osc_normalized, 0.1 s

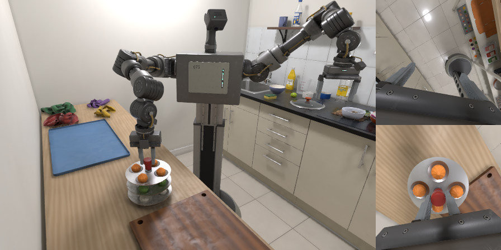R 635 -181 167, 0 0 -100, -18 98 0, 32. L 387 528 390, 0 0 -100, 0 -100 0, 110. Base. Camera 1352 101 643, -91 -16 -39, -17 99 0

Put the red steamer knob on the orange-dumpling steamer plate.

[0.002, 0.002, 0.000, 0.000, 0.000, -0.004, 0.98, 0.000, 0.000, 0.000, 0.000, 0.000, 0.000, -1.00, 0.000, 0.000, 0.000]
